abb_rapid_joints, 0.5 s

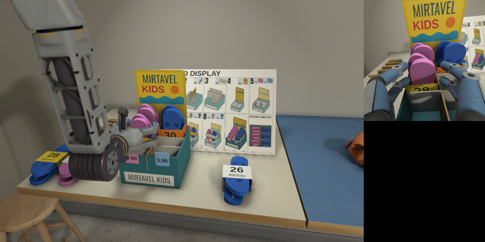R joints 4 61 116 112 78 -85, 768 192 152, 44 88 -19, 89 -45 -6, 65, tips 19 -40 147, 18 41 147, -18 41 146, -18 -41 147. Torso joints 525. Base. Camera 729 -498 475, 22 89 -41, 97 -25 -4
MoveAbsJ [3.7,61.4,116.4,112.3,78.4,-84.7], vmax, fine, tool0;
g_MoveTo 64.8;
Set_thumb [19.0,-40.3,146.7];
Set_index [18.4,40.6,146.9];
Set_middle [-18.4,40.8,146.5];
Set_ring [-18.4,-40.8,146.8];
Set_torso [525.4];
Set_base [0.0,0.0,0.0];

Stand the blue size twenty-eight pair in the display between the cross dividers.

MoveAbsJ [7.5,51.7,124.4,108.0,74.4,-83.4], vmax, fine, tool0;
g_MoveTo 89.2;
Set_thumb [18.3,-52.4,146.7];
Set_index [18.4,52.9,146.9];
Set_middle [-18.4,52.2,146.5];
Set_ring [-18.4,-52.1,146.8];
Set_base [0.1,-0.1,0.0];
